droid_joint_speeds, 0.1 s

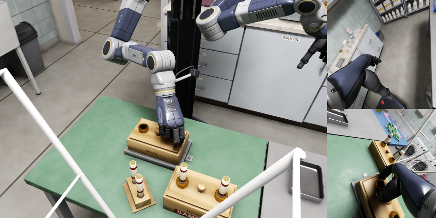R joints 42 36 -64 90 21 -70 20, 556 -169 91, -1 0 -100, 99 13 -1, 41, tips 15 19 124, 24 74 125, 6 75 126, -10 40 65, -22 39 59. L joints -43 66 65 98 -96 -93 51, 447 316 255, 4 -2 -100, 20 -98 3, 96, tips 15 12 123, 21 -106 124, 4 -106 125, -13 -107 122, -28 -104 102. Torso joints 657. Base. Camera 1086 -282 682, -74 11 -66, 14 99 1

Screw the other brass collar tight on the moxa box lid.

[0.10, 0.50, -0.02, -0.57, 1.86, 0.13, -2.34, 0.57, 0.000, 0.000, 0.000, 0.000, 0.000, 0.000, 0.000, 0.000, 0.000, 0.000, 0.000, 0.000, 0.000, 0.000, 0.000, 0.00, 0.00, 0.00, 0.00, 0.00, 0.00, 0.00, 0.00, 0.000, 0.000, 0.000, 0.000, 0.000, 0.000, 0.000, 0.000, 0.000, 0.000, 0.000, 0.000, 0.000, 0.000, 0.000, 0.001, 0.000, 0.000, 0.00]
